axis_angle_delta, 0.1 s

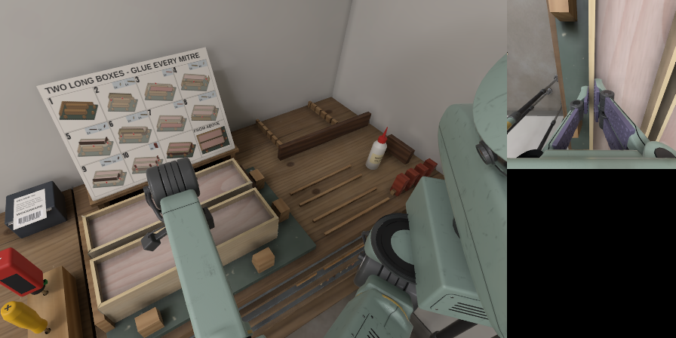R 617 45 112, -1 -1 -100, 71 -71 0, 7. Base. Camera 414 300 693, 19 -67 -71, -96 -27 -1

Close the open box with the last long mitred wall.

position: 0.0 -0.1 -0.1; rotation: -0.69 -0.65 -0.32 0.1; gripper: 1.7
base: 0.0 0.0 0.0
